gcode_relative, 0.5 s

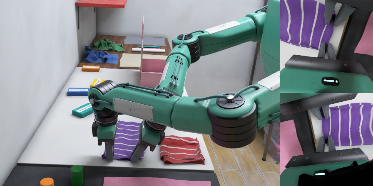R 614 223 16, 41 -6 -91, -1 -100 6, 12. L 691 221 14, -8 -6 -99, 0 100 -6, 10. Base. Camera 611 1064 570, 0 -93 -38, -100 -1 4

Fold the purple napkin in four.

T1 G91 G1 X0.1 Y0.0 Z0.3 A0.2 B-0.1 C0.0 S1.8
T2 G91 G1 X0.1 Y0.4 Z-0.1 A0.1 B-0.2 C0.0 S2.7
